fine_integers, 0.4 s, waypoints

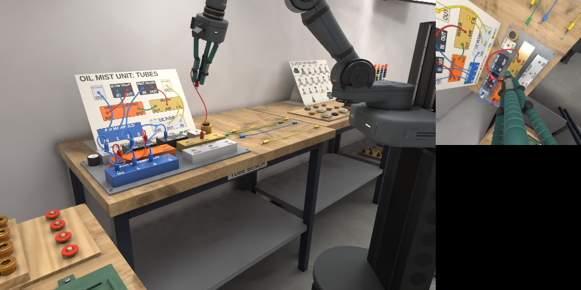R 697 13 1077, 26 -20 -94, -89 -43 -16, 15. Base. Camera 566 995 1184, 6 -94 -33, -100 -7 0
69662,1343,107682,25862,-16581,5222,1503,0,0,0

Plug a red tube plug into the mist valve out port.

77210,-1623,94076,26308,-15871,5708,22,13,4,0
